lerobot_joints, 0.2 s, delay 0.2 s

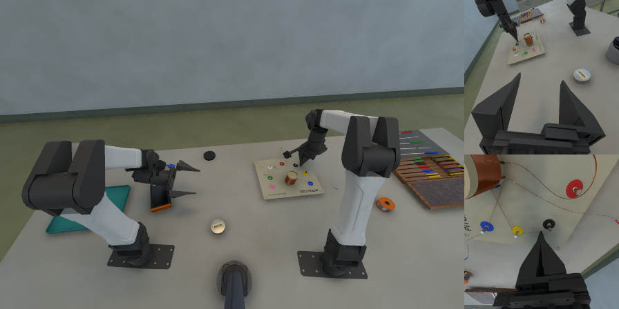R joints 0 29 89 58 96 55, 444 -284 26, 6 -10 -99, 83 56 -1, 0. L joints -6 -1 141 45 19 58, 265 146 129, 6 -94 -33, -90 9 -42, 75. Camera -81 3 645, 68 3 -73, 4 -100 0
{"right_j1.pos": -0.4, "right_j2.pos": 29.2, "right_j3.pos": 88.7, "right_j4.pos": 58.4, "right_j5.pos": 95.9, "right_j6.pos": 55.4, "right_grip.pos": 0, "left_j1.pos": -5.6, "left_j2.pos": -0.9, "left_j3.pos": 140.5, "left_j4.pos": 45.5, "left_j5.pos": 19.2, "left_j6.pos": 58.0, "left_grip.pos": 100}

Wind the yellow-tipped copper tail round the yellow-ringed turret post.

{"right_j1.pos": 6.5, "right_j2.pos": 19.7, "right_j3.pos": 101.8, "right_j4.pos": 51.4, "right_j5.pos": 103.7, "right_j6.pos": 61.8, "right_grip.pos": 0, "left_j1.pos": -5.6, "left_j2.pos": -0.9, "left_j3.pos": 140.5, "left_j4.pos": 45.5, "left_j5.pos": 19.2, "left_j6.pos": 58.0, "left_grip.pos": 100}
